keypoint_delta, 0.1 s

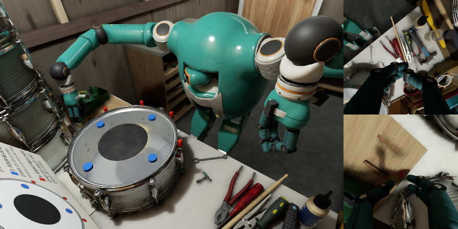R -462 547 680, 0 100 0, 1 0 -100, 26, tips 0 -22 146, 12 21 147, -12 21 146. L 201 349 286, 0 100 -1, 20 -1 -98, 0, tips 0 -1 139, 12 7 141, -12 0 145. Base. Camera 1378, -5 64 77, 100 7 0

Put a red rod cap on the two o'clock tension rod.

R500503500500500500499500500t500500500i500501500m500500500 L500500500t500508503i500487507m500493503 B500500500
